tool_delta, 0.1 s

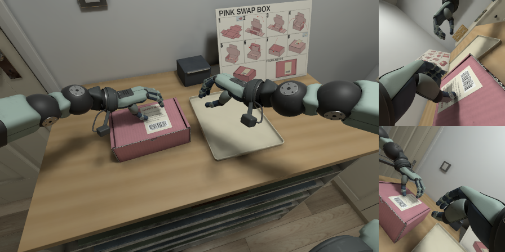R 44 325 379, -57 79 22, -48 -53 70, 16, tips 13 25 105, 17 53 106, 3 54 105, -10 54 102. L -111 395 408, 43 87 24, -75 49 -44, 50, tips 12 -9 104, 18 -71 105, 3 -71 105, -11 -71 102. Base. Head -14 49. Camera 497, 0 75 66, 100 0 0

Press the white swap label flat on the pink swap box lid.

R499500501501499500501t500500500m500499500r500500499 L504476505500500500501t500500500i500500500m499500500r500500500 B500500500 E500500
